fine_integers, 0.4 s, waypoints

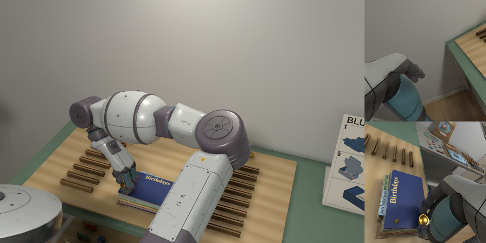R 616 -52 87, 0 0 -100, -58 -81 0, 22, tips 21 37 153, 33 79 155, 9 78 154. L 630 494 243, 0 0 -100, -100 0 0, 119, tips 21 13 152, 30 -130 154, 6 -130 154. Base. Camera -190 -407 985, 78 16 -61, 21 -98 1
61576,-5248,8728,-29873,9607,30,2153,2149,3670,15286,3325,7878,15478,861,7847,15430,63036,49387,24291,22209,-22216,2,11900,2136,1350,15194,2994,-12958,15361,576,-13009,15449,0,0,0

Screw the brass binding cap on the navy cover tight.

61623,-5367,8650,-30479,7796,-85,1916,2155,3535,15289,3325,7778,15478,860,7131,15434,63157,49300,24259,22206,-22222,-6,11900,2136,1350,15194,2994,-12958,15361,576,-13009,15448,7,-1,-1
